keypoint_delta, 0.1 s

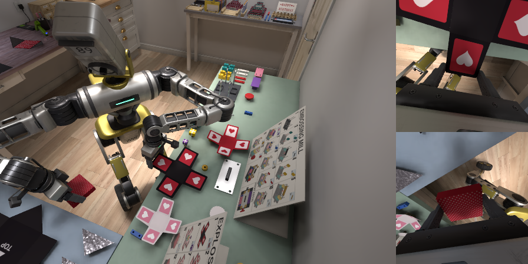R -415 669 343, 18 95 25, -81 0 58, 86. L -163 727 529, -7 100 4, -43 0 -90, 73. Base. Camera 774, 2 72 69, 100 -2 0

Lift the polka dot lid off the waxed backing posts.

R500500500496500503504500497 L499513500504500504500500496 B500500500
